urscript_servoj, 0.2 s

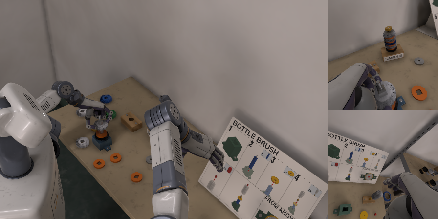R joints 111 11 -81 96 -106 97 -97, 518 59 1214, 0 0 -100, 100 0 0, 96, tips 15 -12 123, 21 106 124, 4 106 125, -13 107 122, -28 104 102. L joints -45 27 68 109 82 -71 -6, 234 575 906, 19 -37 -91, -89 -46 0, 33, tips 15 -14 111, 15 -79 111, 6 -45 62, -10 -42 56, -22 -41 51. Torso joints 725. Base. Camera 299 -742 2116, 11 75 -65, 99 -12 3
servoj([1.9296, 0.1902, -1.4208, 1.6703, -1.8430, 1.6887, -1.6979]) # right
rq_move(0) # right
set_thumb([0.015, -0.012, 0.123]) # right
set_index([0.021, 0.106, 0.124]) # right
set_middle([0.004, 0.106, 0.125]) # right
set_ring([-0.013, 0.107, 0.122]) # right
set_little([-0.028, 0.104, 0.102]) # right
servoj([-0.7857, 0.4763, 1.1814, 1.9064, 1.4375, -1.2374, -0.1063]) # left
rq_move(168) # left
set_thumb([0.015, -0.014, 0.111]) # left
set_index([0.015, -0.079, 0.111]) # left
set_middle([0.006, -0.045, 0.062]) # left
set_ring([-0.010, -0.042, 0.056]) # left
set_little([-0.022, -0.041, 0.051]) # left
set_torso([0.725])
set_base([0.000, 0.000, 0.0000])

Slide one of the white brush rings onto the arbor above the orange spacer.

servoj([-0.7640, 0.4528, 1.1346, 1.8703, 1.4152, -1.2031, -0.1539]) # left
rq_move(208) # left
set_thumb([0.015, -0.021, 0.110]) # left
set_index([0.016, -0.073, 0.110]) # left
set_ring([-0.011, -0.042, 0.056]) # left
set_little([-0.021, -0.041, 0.051]) # left
set_base([0.000, 0.000, 0.0002])
